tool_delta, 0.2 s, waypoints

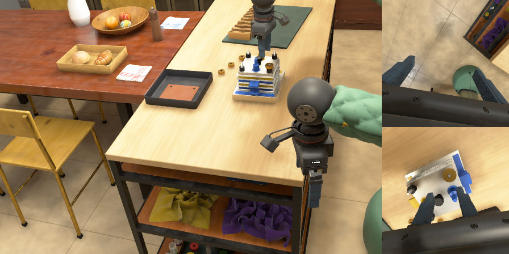R 176 740 1392, 0 100 0, -51 0 -86, 42. L 165 667 648, 0 100 0, 0 0 100, 110. Base. Camera 927, -8 60 80, 99 13 0

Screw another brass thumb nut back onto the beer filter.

R456470493500500500500 L500501499500500500500 B500500500
